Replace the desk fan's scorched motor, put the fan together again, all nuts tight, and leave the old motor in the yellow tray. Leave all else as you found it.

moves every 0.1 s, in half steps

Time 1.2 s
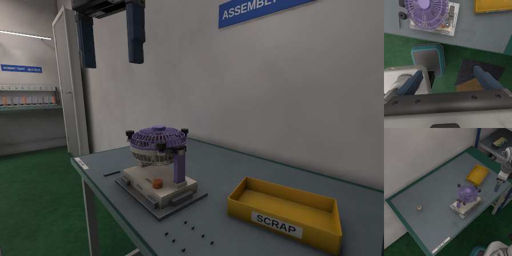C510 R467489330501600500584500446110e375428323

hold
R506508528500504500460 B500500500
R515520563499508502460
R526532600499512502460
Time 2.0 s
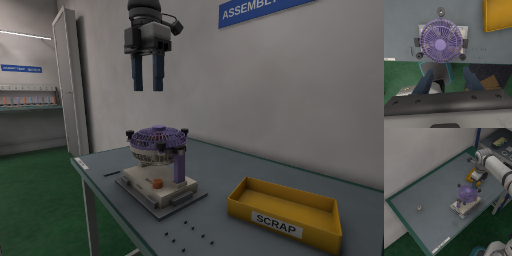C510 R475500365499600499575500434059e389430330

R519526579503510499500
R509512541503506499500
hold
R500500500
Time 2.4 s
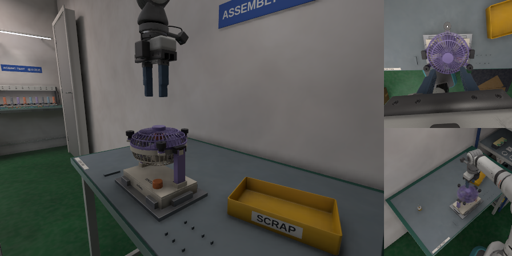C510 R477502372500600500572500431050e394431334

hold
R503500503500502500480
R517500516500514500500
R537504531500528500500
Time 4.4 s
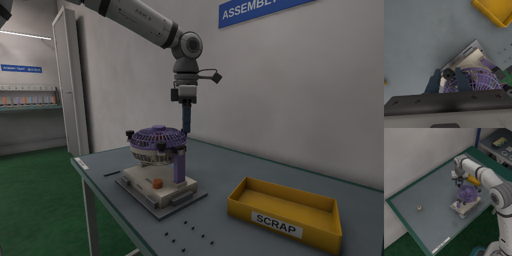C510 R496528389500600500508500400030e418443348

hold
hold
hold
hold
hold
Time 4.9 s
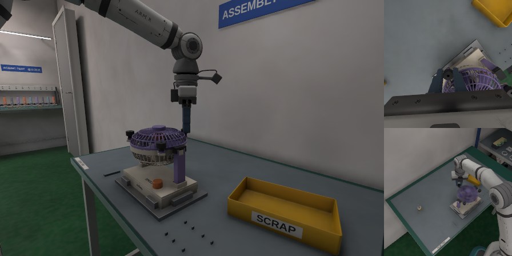C510 R496528389500600500508500400020e418443348

R499500502500456500500
R498500504500414500500
R498500504502394501500
R497500503502392501500
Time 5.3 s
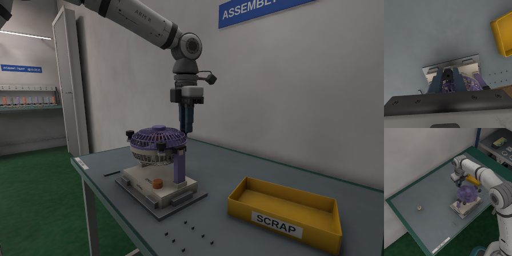C510 R496528389500600500562500422020e418443348

R497500503499392502500
R495500502499392502500
R496500500501394503500
R496500500501408503510
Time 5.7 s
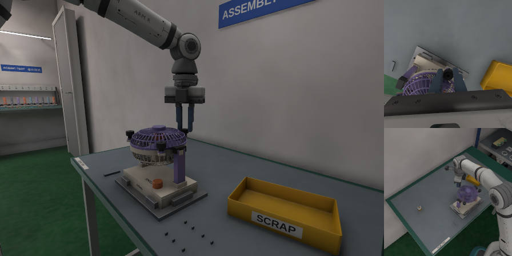C510 R495528390500600500599500486020e417443348

R498500499500486500505
R503500499500570500500
R505498498500614500500
R505500498500624500500
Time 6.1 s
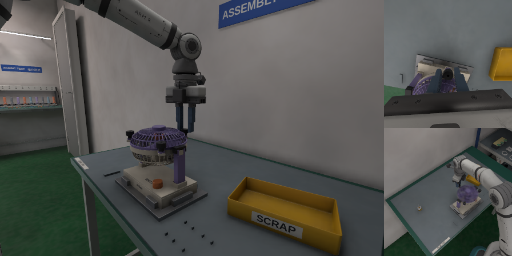C510 R496528390500600500582500443025e418443348

R503500497500624500500
R502498494500624500500
R502498494500624500500
R500500496501608498485
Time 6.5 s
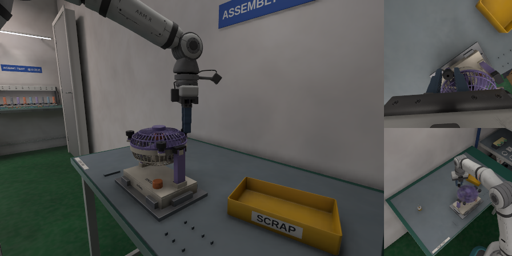C510 R496528389500600500507500400025e418443348

R498500499500526500500
R499500502500434500500
R500500504500386500500
R498500504502376501500
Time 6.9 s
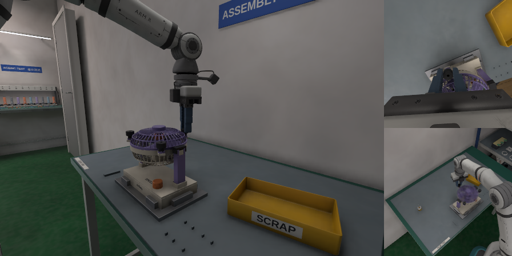C510 R496528389500600500549500413020e418443348

R497500503502376501500
R497500503500376500500
R495500502500374500500
R495500502501392503510
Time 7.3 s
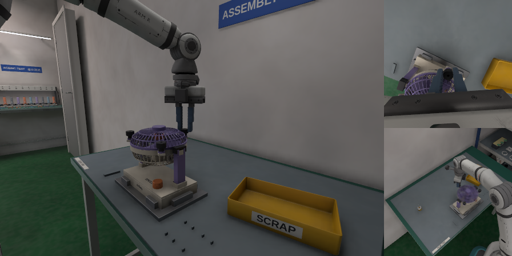C510 R495528390500600500599500484020e417443348

R498500499500476500506
R503500499500566500500
R504498500500614500500
R505500498500624500500
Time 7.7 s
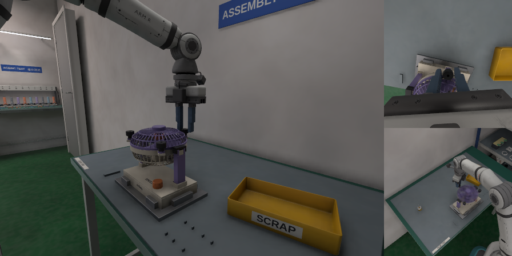C510 R496528390500600500582500442026e418443348

R503500497500624500500
R502498494500624500500
R502498494500624500500
R500500496500608500484
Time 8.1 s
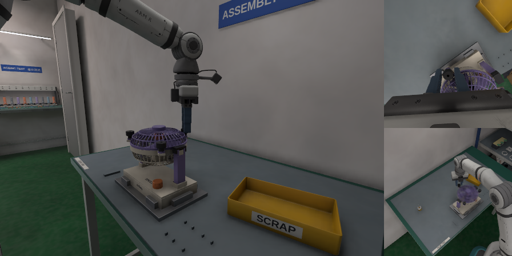C510 R496528389500600500507500400026e418443348

R498500499500524500500
R499500502500434500500
R500500504500386500500
R498500504500376500500
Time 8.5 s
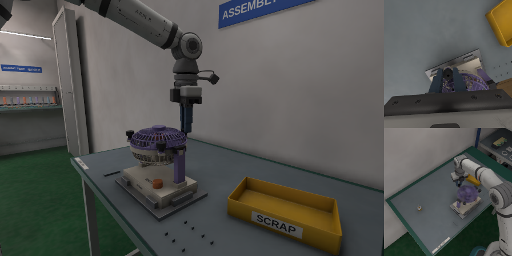C510 R496528389500600500549500413019e418443348

R497500503502376501500
R497500503502376501500
R495500502500376500500
R495500502500392500510
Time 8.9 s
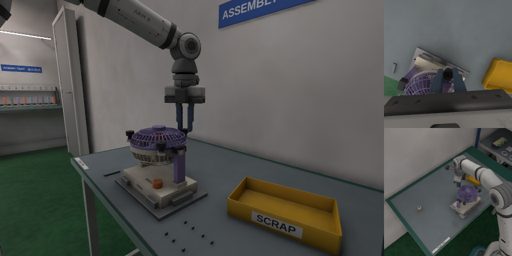C510 R495528390500600500599500484019e417443348

R499500502500476500507
R502500501500566500500
R505500498500614500500
R504498495500624500500
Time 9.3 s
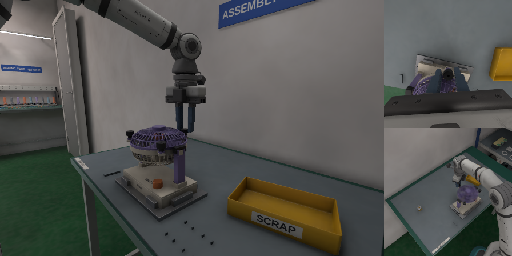C510 R496528390500600500582500442026e418443348

R504498495500624500500
R502500496500624500500
R502500494500624500500
R500500496500608500484
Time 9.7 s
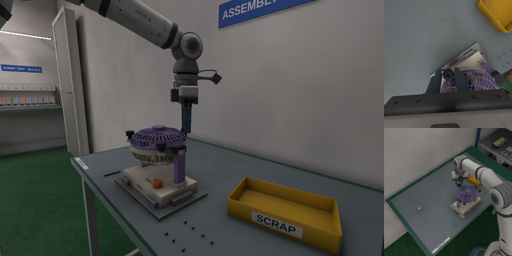C510 R496528389500600500507500400026e418443348

R501498498500524500500
R499500502500434500500
R500500504500386500500
R498500504500376500500
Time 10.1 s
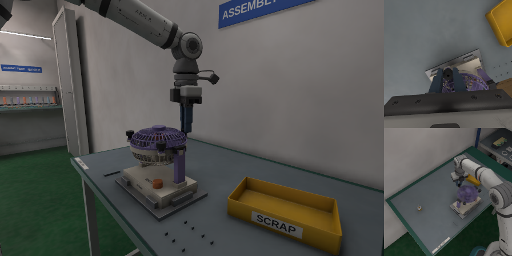C510 R496528389500600500549500413019e418443348

R497500503502376501500
R497500503502376501500
R495500502502376501500
R495500502500392500510
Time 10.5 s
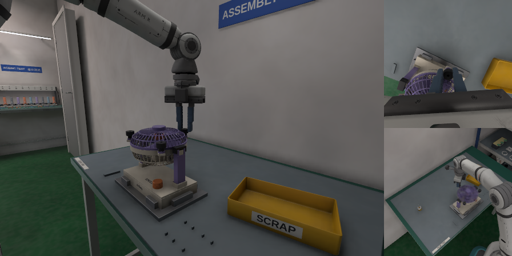C510 R495528390500600500599500483019e417443348

R497500501500474500507
R503500499500566500500
R505500498500614500500
R505500498500624500500
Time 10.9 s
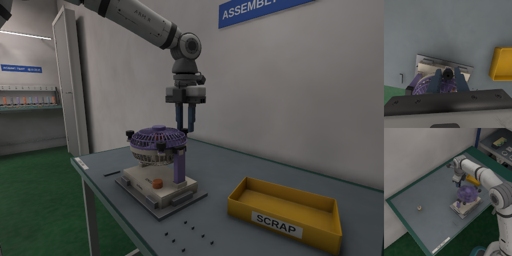C510 R496528390500600500582500443026e417443348

R503498497500624500500
R502498494500624500500
R502500494500624500500
R500500496500608500484
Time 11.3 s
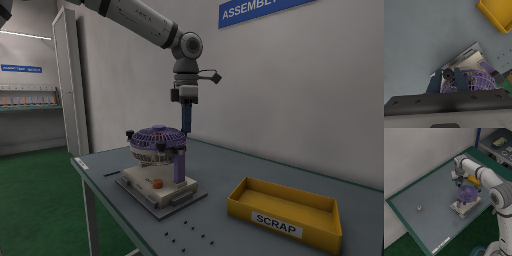C510 R496528389500600500507500400026e418443348

R500500500500526500500
R499500502500434500500
R498500504500386500500
R498498504502376501500
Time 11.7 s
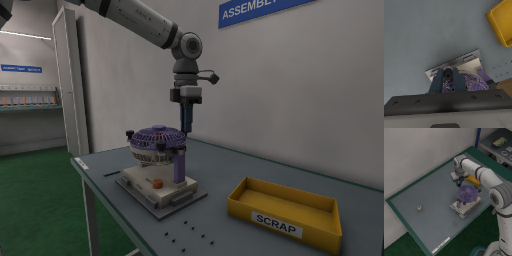C510 R496528389500600500549500413019e418443348

R497500503502376501500
R497500503502374501500
R495500502502374501500
R495498502502384501500
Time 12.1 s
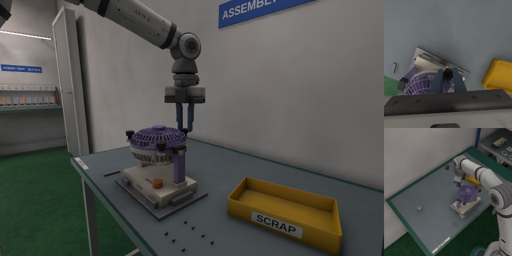C510 R495528390500600500599500484019e417443348

R496500500499426502500
hold
hold
R500498500500500500500
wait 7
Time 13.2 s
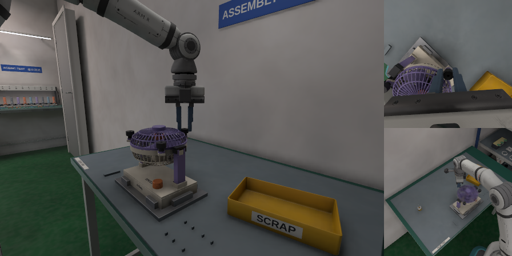C510 R495528390500600500600500506019e417443348

R502498501500550500510
R504498500500600500507
R505498498500622500500
R503498497500624500500
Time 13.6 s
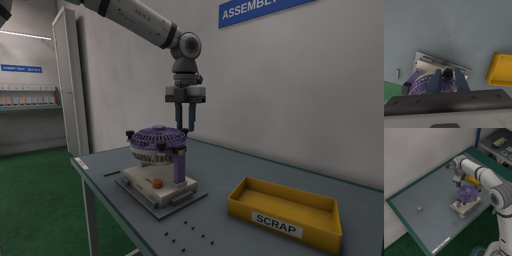C510 R496528390500600500588500452026e418443348

R503500497500624500500
R502500494500624500500
R502500494500624500500
R500498496500608500484
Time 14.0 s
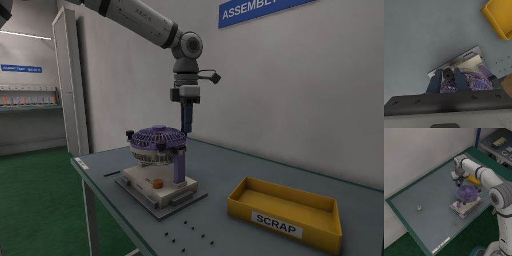C510 R496528389500600500517500401026e418443348

R500500500500524500500
R499500502500434500500
R498500504500386500500
R498500504500376500500
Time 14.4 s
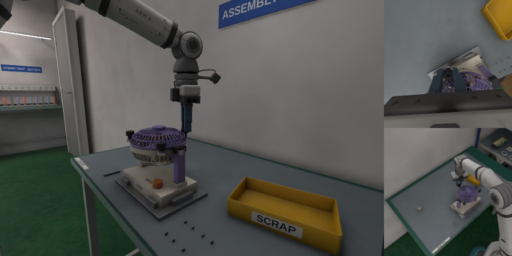C510 R496528389500600500539500408020e418443348

R497500503500376500500
R495500502500376500500
R495500502499376502500
R496500500499392502510
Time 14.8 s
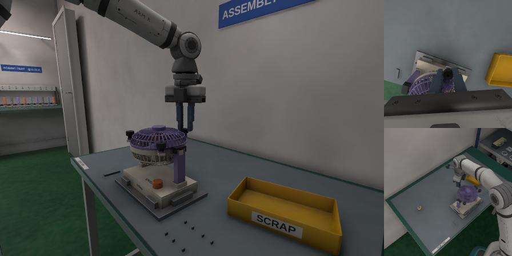C510 R495528390500600500596500473020e417443348

R498500499500474500506
R503500499500566500500
R505500498500614500500
R505500498500624500500
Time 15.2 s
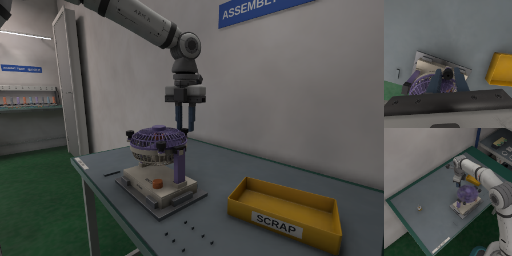C510 R496528390500600500588500452026e417443348

R503498497500624500500
R502498496500624500500
R500500494500624500500
R500500494500608500484
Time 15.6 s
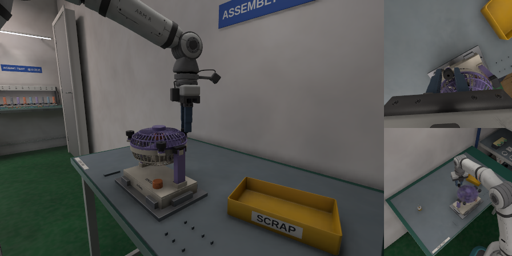C510 R496528389500600500517500402026e418443348

R501500498500526500500
R500500504500434500500
R498500504500386500500
R497500503502376501500
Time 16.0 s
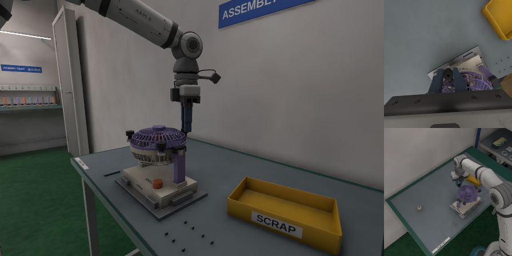C510 R496528389500600500539500408020e418443348

R497500503502376501500
R495500502500374500500
R495500502499374502500
R496500500499392502510
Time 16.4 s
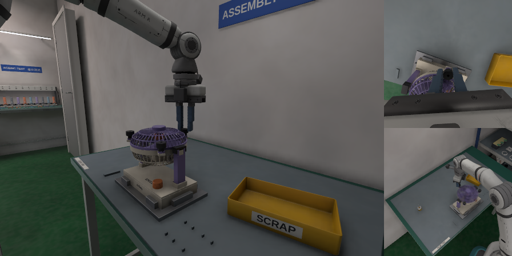C510 R495528390500600500597500474020e417443348

R498500499499476502506
R503500499500566500500
R505500498500614500500
R503498497500624500500
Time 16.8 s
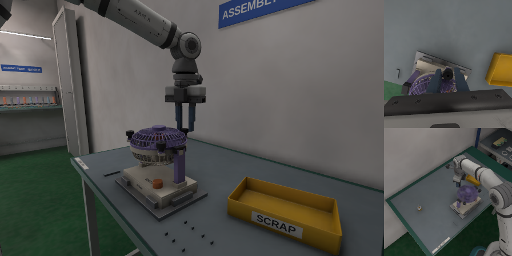C510 R496528390500600500588500452026e417443348

R503498497500624500500
R503500497500624500500
R502500494500624500500
R500500494500608500484
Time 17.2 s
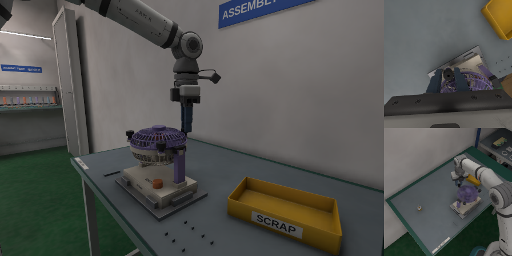C510 R496528389500600500517500402026e418443348

R499500497500526500500
R498500504500434500500
R498500504500386500500
R498500504500376500500
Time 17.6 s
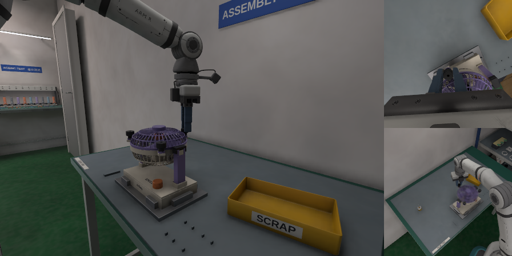C510 R496528389500600500539500408020e418443348

R497500503500376500500
R495500502500374500500
R495500502499374502500
R496500500499392502510
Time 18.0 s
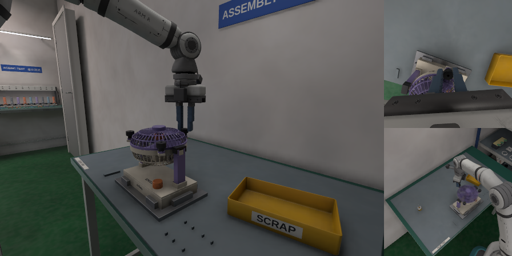C510 R495528390500600500597500474020e417443348

R498498499500476500506
R503498499500566500500
R505500498500614500500
R505500498500624500500
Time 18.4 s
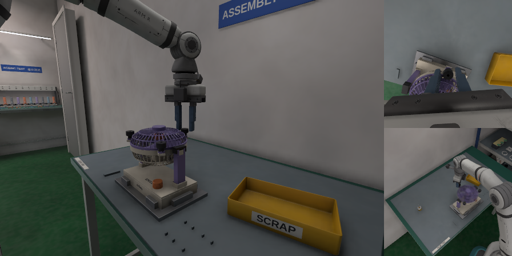C510 R496528390500600500588500452030e417443348

R503500497500624500500
R502500496500624500500
R502500494500624500500
R500500494500608500484
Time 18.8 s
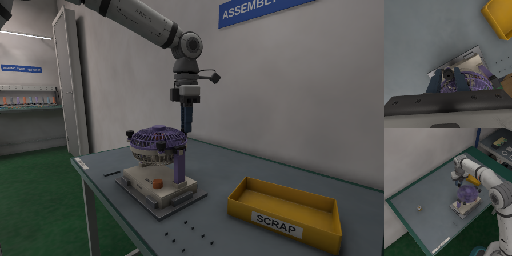C510 R496528389500600500517500402026e418443348

R499498497500526500500
R498500504500434500500
R498500506500386500500
R496500505502376501500
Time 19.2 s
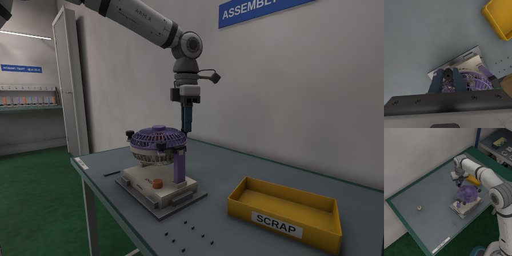C510 R496528389500600500539500408021e418443348

R497500503502376501500
R495500502501376503500
R495500502501376503500
R496498500501392503510
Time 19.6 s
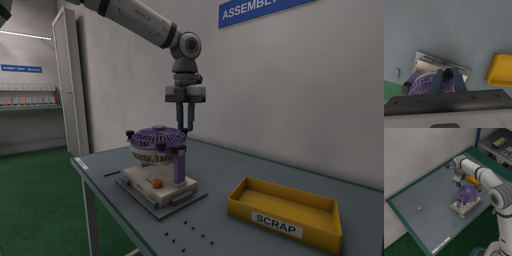C510 R495528390500600500596500473021e417443348

R498498499499474502505
R503500499500566500500
R504500500500614500500
R503500497500624500500
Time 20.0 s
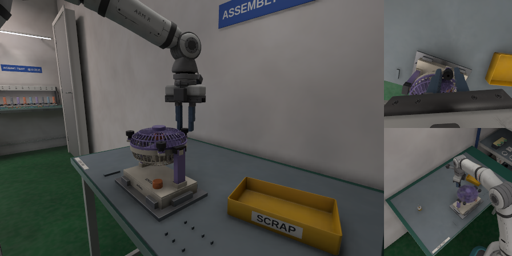C510 R496528390500600500588500452026e418443348

R504500495500624500500
R502500494500624500500
R502498494500624500500
R500498496500608500484
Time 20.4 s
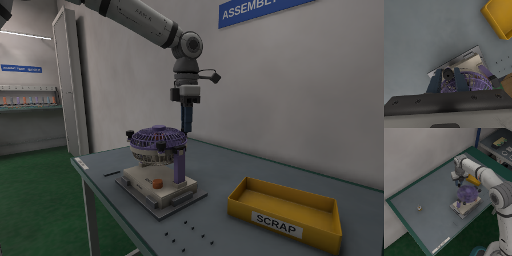C510 R496528389500600500517500401026e418443348

R500500500500524500500
R499500502500434500500
R498500504500386500500
R498500506500376500500
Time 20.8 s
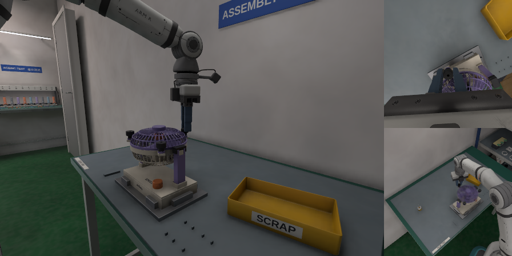C510 R496528389500600500539500408021e418443348

R496500505502376501500
R497500503502376501500
R495500502502376501500
R495500502501384503500
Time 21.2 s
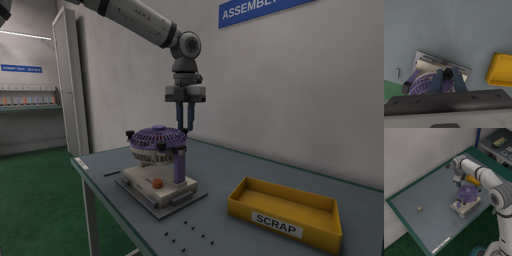C510 R495528390500600500596500473021e417443348

R496500500501424503500
hold
hold
R500500500499500502500
hold
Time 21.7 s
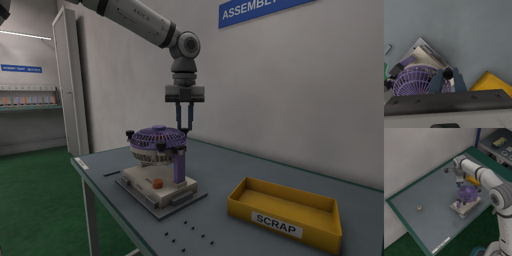C510 R495528390500600500600500507021e417443348

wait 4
R500502500
hold
hold
R500502500500550500510
R503502499500600500505
R505502498500624500500
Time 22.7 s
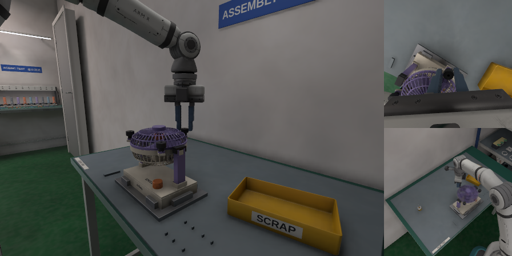C510 R495528390500600500596500473029e417443348

R505500498500624500500
R504498495500624500500
R502500494500624500500
R502500494500624500500
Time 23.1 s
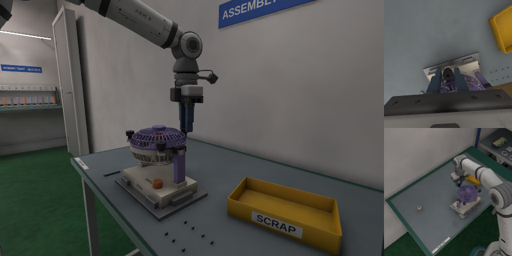C510 R496528389500600500539500408026e418443348

R500500496500608500484
R500498500500526500500
R499500502500434500500
R498500504500386500500
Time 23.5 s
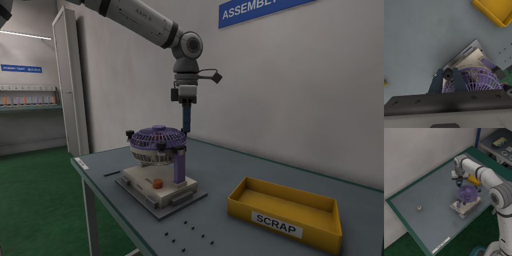C510 R496528389500600500518500402020e418443348

R496500505500376500500
R497500503502376501500
R495500502502374501500
R495500502501374503500
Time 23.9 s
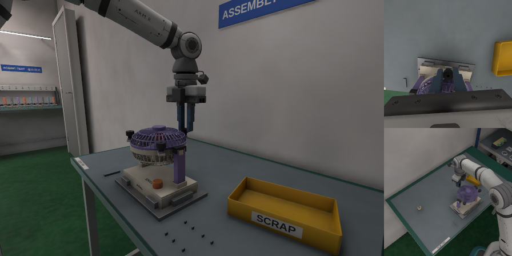C510 R496528390500600500588500453020e417443348

R496500500499392502510
R498498499500476500506
R503498499500566500500
R505500498500614500500
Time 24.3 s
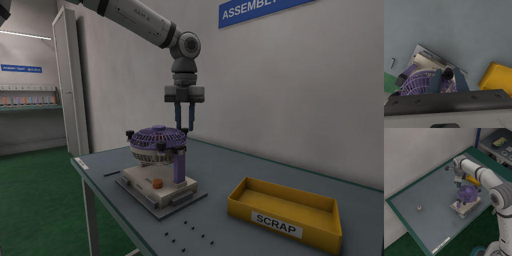C510 R495528390500600500596500473026e417443348

R505500498500624500500
R503500497500624500500
R502500496500624500500
R500500494500624500500
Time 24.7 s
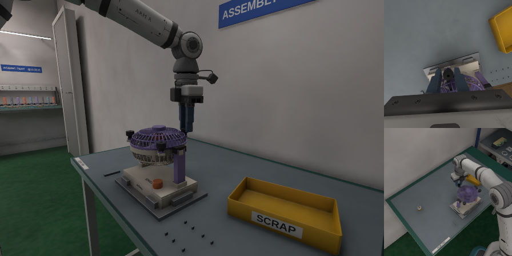C510 R496528389500600500539500408026e418443348

R500500494500608500484
R501498498500526500500
R500500504500434500500
R498500506500386500500
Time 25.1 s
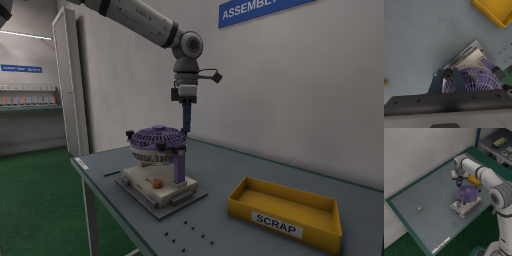C510 R496528389500600500518500402020e418443348

R497500503500376500500
R497500503500376500500
R495500502502376501500
R495500502502376501500
